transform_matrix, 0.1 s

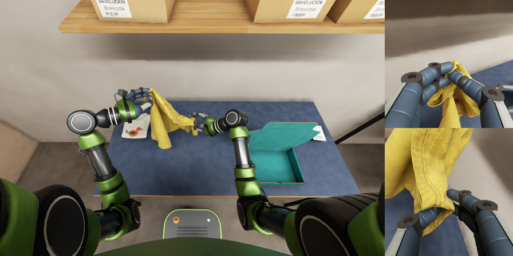R 567 1 325, 61 73 -32, 66 -24 71, 0, tips 0 -7 147, 12 6 148, -12 4 148. L 545 178 522, 89 -41 -20, -44 -89 -10, 0, tips 0 7 143, 12 -2 146, -12 -3 146. Base. Head 0 58. Camera 102 1 980, 53 0 -85, 0 -100 0
right matrix: -0.444 0.658 0.608 0.567 0.645 -0.237 0.727 0.001 0.622 0.715 -0.319 0.325; gripper: 0.000; thumb: 0.000 -0.007 0.147; index: 0.012 0.006 0.148; middle: -0.012 0.004 0.148
left matrix: 0.140 -0.439 0.887 0.545 -0.174 -0.893 -0.415 0.178 0.975 -0.097 -0.201 0.522; gripper: 0.000; thumb: 0.000 0.007 0.143; index: 0.012 -0.002 0.146; middle: -0.012 -0.003 0.146
base: 0.000 0.000 0.000
head: 0.002 1.012

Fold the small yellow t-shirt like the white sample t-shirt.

right matrix: -0.446 0.648 0.618 0.568 0.653 -0.236 0.719 0.000 0.612 0.725 -0.318 0.327; thumb: 0.000 0.013 0.136; index: 0.012 -0.011 0.140; middle: -0.012 -0.012 0.140
left matrix: 0.121 -0.433 0.893 0.546 -0.198 -0.892 -0.406 0.179 0.973 -0.128 -0.194 0.521; thumb: 0.000 -0.023 0.123; index: 0.012 0.023 0.130; middle: -0.012 0.023 0.130
